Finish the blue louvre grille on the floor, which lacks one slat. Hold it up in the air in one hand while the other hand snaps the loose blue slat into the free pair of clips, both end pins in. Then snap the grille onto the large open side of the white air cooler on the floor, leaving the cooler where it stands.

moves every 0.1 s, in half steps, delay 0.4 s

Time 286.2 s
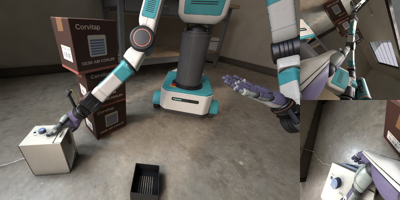C529 R403605364436537433465564568093t504483617i521611615m504613619r487613615l472609593e496517404 L588527357465407504578468446027t556396574i527359592m505350597r483358592l460379580e646517406

R509498489518496486500t511497497
R509500489519496485500r500502499
R509500487520494483500
R511498488521492482500
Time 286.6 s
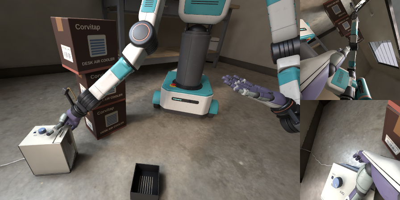C529 R404604364438544435467560573093t504474613i521620608m504621612r487621609l471617586e497513396 L588527357465407504578468446027t556396574i527359592m505350597r483358592l460379580e646517406

R512498486520492480500
R513500488517492480500
R513500488516490479500
R512500486514490481500
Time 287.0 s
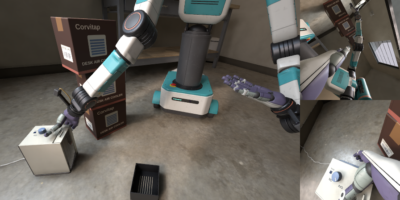C529 R406605362446559440471553579093t515471610i521623607m504624611r487624607l470618584e493505388 L588528357465407504578468446027t556396574i527359592m505350597r483358592l460379580e646517406

R509500489513490482500
R509500492510492485500
R508498494508494488500
R505498497505496491500
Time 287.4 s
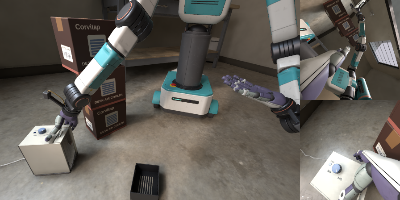C529 R410605358462576447472546584093t515471610i521623607m504624610r487625607l470618584e487499383 L588528357465407504578468446027t556396574i527359592m505350597r483358592l460379580e646517406

R504498498504498495500
R501500498503498497500
hold
hold
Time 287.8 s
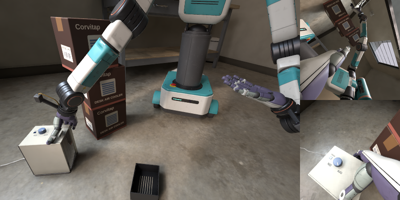C529 R412605357472582450472542586093t515471610i521623607m504624610r487625607l470618584e484497383 L588528357465407504578468446027t556396574i527359592m505350597r483358592l460379580e646517406

hold
R497498497
R494498495
R491498495
